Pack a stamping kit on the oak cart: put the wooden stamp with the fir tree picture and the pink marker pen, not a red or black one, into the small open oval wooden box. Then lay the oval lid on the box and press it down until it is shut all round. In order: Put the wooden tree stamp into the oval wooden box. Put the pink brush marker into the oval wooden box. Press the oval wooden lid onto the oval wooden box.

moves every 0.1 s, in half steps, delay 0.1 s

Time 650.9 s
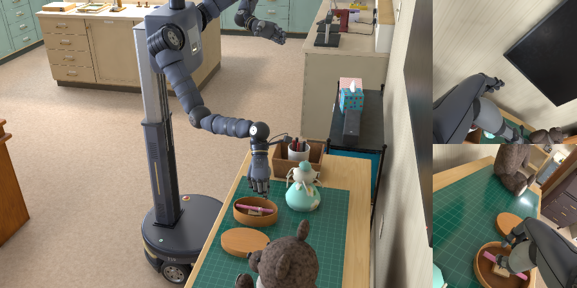C530 R538734562515599496474500403007t515531624i515563626m507544574r490540566l479539560e479698644 L553630689499513401401490500096t515512623i521394624m504394625r487393622l472396602e548593806

hold
hold
Rt500498500i500504500m500500501
Rt500483502i499521500m499503511r500500506l500499501
Rt500459499i498545494m497526535r498510529l500499515
Rt500444488i502553486m495564538r496544547l497520540
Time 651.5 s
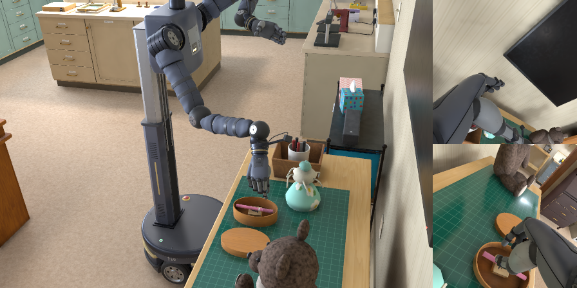C530 R538734562515599496474500403015t515527625i515569626m506544577r490540567l479539560e479698644 L553630689499513401401490500096t515512623i521394624m504394625r487393622l472396602e548593806

Rt498453483i505544482m497578520r494580533l492562539
Rt498472483i506523487m499556499r497573510l488583508
Rt500488489i504510493m502524493r502541493l493559488
Rm502510495r503516493l500524484
Rr502510495l502506493
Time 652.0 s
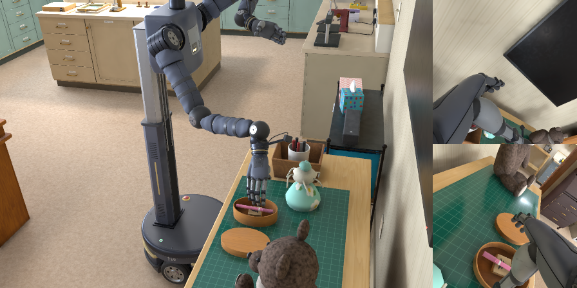C530 R538734562515599496474500403096t514465608i520628608m503625611r485621610l468616593e479698644 L553630689499513401401490500096t515512623i521394624m504394625r487393622l472396602e548593806

R492504487499500496500t501504505i501496504m500498504r501501502l502502498
R477510464495502489500m500496504e474504484
R462516442492502485500i500495504m500495504r500496503l500501499
R450520424491502480500t500502500i500498501m500499500
R447522418489504478500t500503501i500498501m500498500
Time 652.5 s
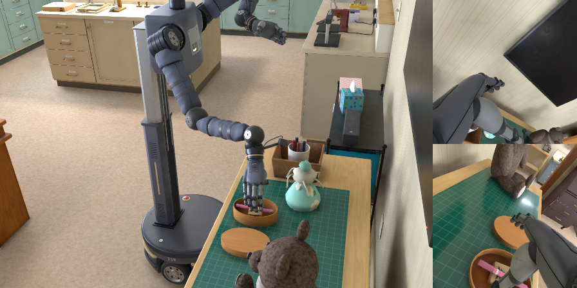C530 R534736555522597493473499404096t515468611i521625611m504625613r488625610l471620589e474698641 L553630690499513401401490500096t515512623i521394624m504394625r487393622l472396602e548593806

R447522418489504478500t500501500i500501500m501500500
R451522422489504480500t500502501i500499501m500499501
R452524428489502480500t500501501i500498501
R463530446492502485500
R478540469495502491500t500501501
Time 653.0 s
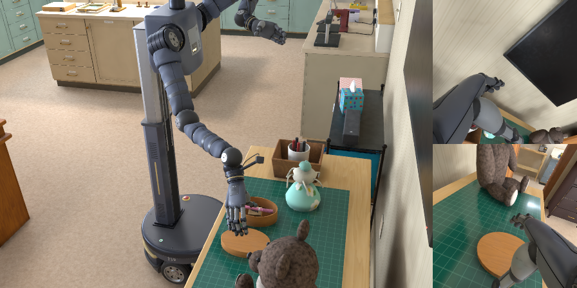C530 R521742532540590483470496405096t515471612i521623612m504624613r488625610l471620589e465696633 L553630689499513401401490500096t515512623i521394624m504394625r487393622l472396602e548593806

R492536487t500498500i500501500m500501500
R498518498t500499500i500501500m500500501
Rt500498499m500501500
Ri500501500
hold
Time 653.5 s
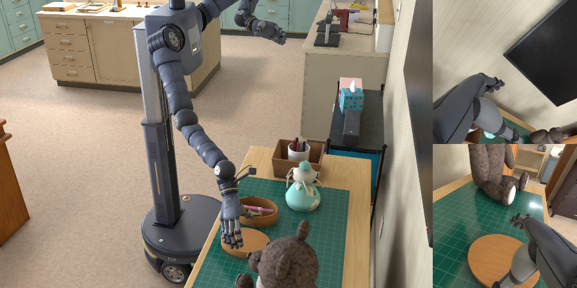C530 R518749528543588481469495405096t515470613i521623613m504624614r488625610l471621589e465694630 L553630689499513401401490500096t515512623i521394624m504394625r487393622l472396602e548593806

R500510500
R500526498500498500500
R500534498
R498532500500498500500
R498528500
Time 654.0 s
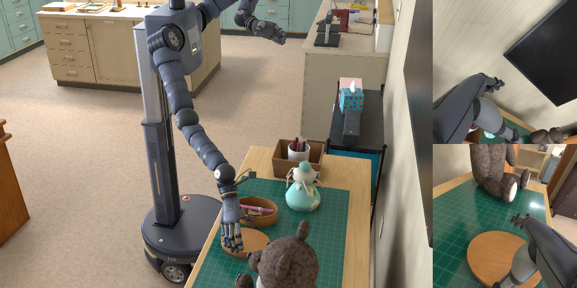C530 R518754528544588482470495405096t515469612i521624613m504625614r488625610l471621589e467692628 L553630689499513401401490500096t515512623i521394624m504394625r487393622l472396602e548593806

R498526500
R500520502
hold
hold
hold
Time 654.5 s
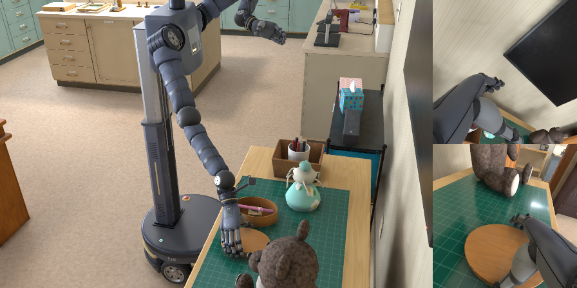C530 R518759528544588482471495405096t515469612i521624613m504625614r488625610l471621589e469690626 L553630689499513401401490500096t515512623i521394624m504394625r487393622l472396602e548593806

R500500500
hold
hold
Rt500507504i500489507m500491506r500492506l501492507
Rt500512508i500485510m500487509r500489508l501489510
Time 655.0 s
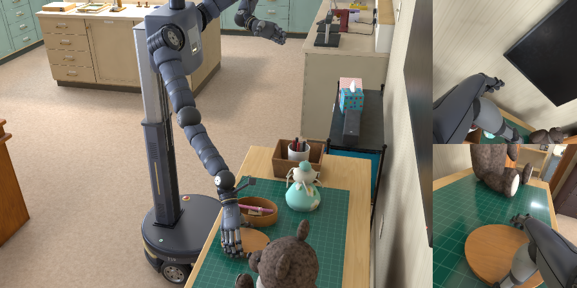C530 R518759528544588482471495405096t515469612i521624613m504625614r488624610l471620589e469690626 L553630689499513401401490500096t515512623i521394624m504394625r487393622l472396602e548593806

Rt500511507i500486509m500487508r500489508l501489509
Rt500502502i500493504m500491505r500492506l500492506
Rt500500499i500495501m500500498r500496503l500497502
Rt499501499l500501500
Rt500509503i499492503m501497501r500495502l500501500
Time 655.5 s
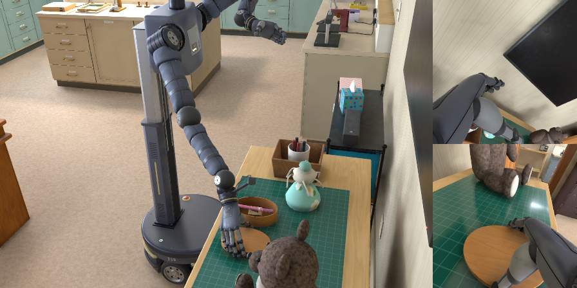C530 R518759528544588481470494405096t515474616i522613621m504614621r488611620l472607600e469690626 L552630689499513401401490500096t515512623i521394624m504394625r487393622l472396602e548593806

Rt500510504m500495503r500494502l500498501
R500498502t500509504m500495503r500496501l500496503
R500494502t498508503i499491504m500495502r500496501l500498501
R500484500t497508502i499490503m501494501l501500500
R500470498t496509503i499489504
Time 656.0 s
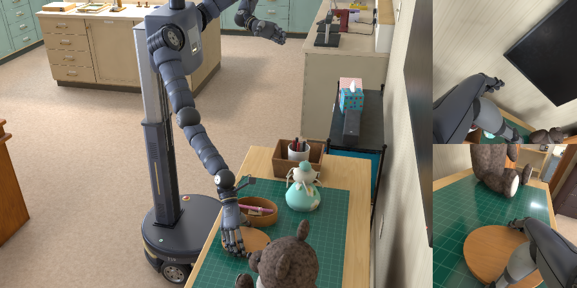C530 R518758528543588482471495405096t517479618i521613621m503613622r487610620l472606601e468690627 L553630689499513401401490500096t515512623i521394624m504394625r487393622l472396602e548593806

R500452500t496510503r501496501
R500436502
R508428513500500502500t497512503i499488504m502494501r501495501l499498501
R519432535501500504500
R528442557503500507500t497513504i499486505m502492502r501494502
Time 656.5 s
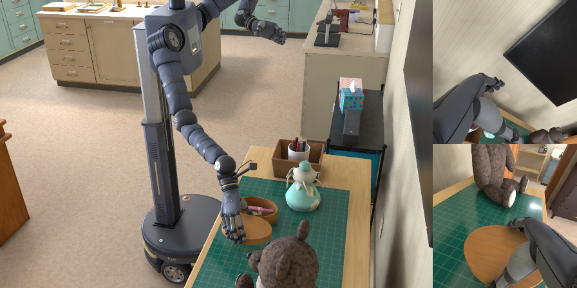C530 R519743530543589482470494405096t516480619i522613621m503613622r487610620l472607600e465695631 L552630689499513401401490500096t515512623i521394624m504394625r487393622l472396602e548593806

R536454572503500508500t496514504i498485505m502491502l500501500
R537470582503500510500e508524544
R536486590504500513500t497517504r501493502e508524546
R532502587505500511500i498484505l500497502
R527518581505500511500t497519505m502491502
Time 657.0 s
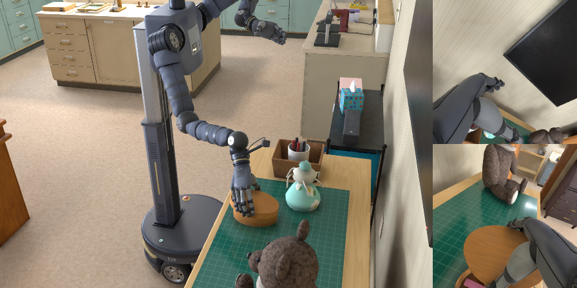C530 R528735552534593484470494405096t516480619i522613621m503613622r488610620l472608600e466702643 L553630689499513401401490500096t515512623i521394624m504394625r487393622l472396602e548593806

R519528565503500508500
R512536546501500506500
R506530525r501492502l501498501
R503514508
R500502500502498500500t496518504l501499500
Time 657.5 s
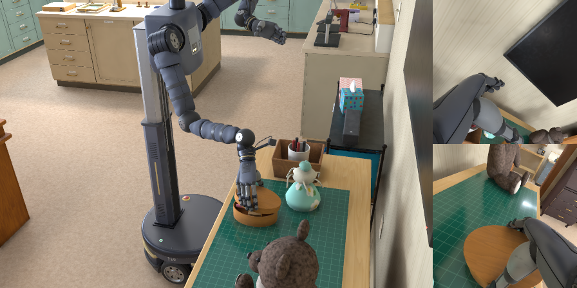C530 R531742565529595485470494405096t516479619i522612621m503612622r488610620l472606601e467707653 L553630689499513401401490500096t515512623i521394624m504394625r487393622l472396602e548593806

Rl500501499
R500498500500500500500
R500502500
R498508500498498500500
R496514499
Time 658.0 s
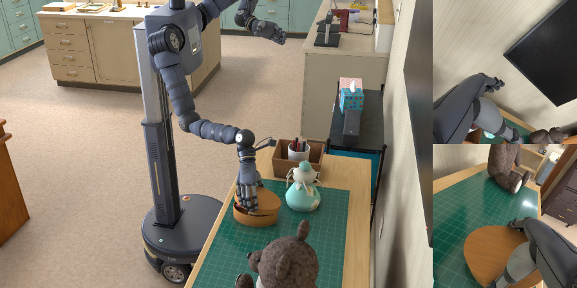C530 R531742565529595486471494404096t516480619i522612621m503613622r488610620l472607600e467707652 L553630689499513401401490500096t515512623i521394624m504394625r487393622l472396602e548593806

R496518499t496517504m503491502r500491503l500499501
R496516499
R498514502
R498512502498500498500t495516504r501489503
R496510501
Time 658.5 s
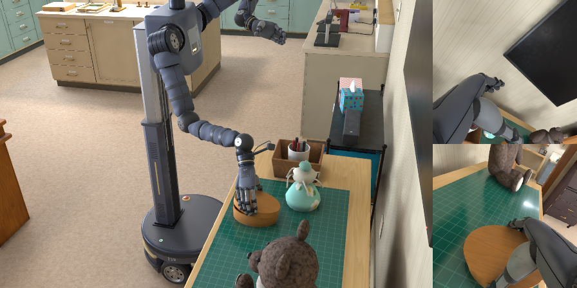C530 R530747565529595485472494404096t516480619i522612621m504613622r487610620l472607601e466707653 L553630689499513401401490500096t515512623i521394624m504394625r487393622l472396602e548593806

R492506503499500496500i497485504l500499501
R492502503497500492500
R493500503497500492500l500498501
R493500503497500492500r501489503l500497502
R494500501497500492500e479506503
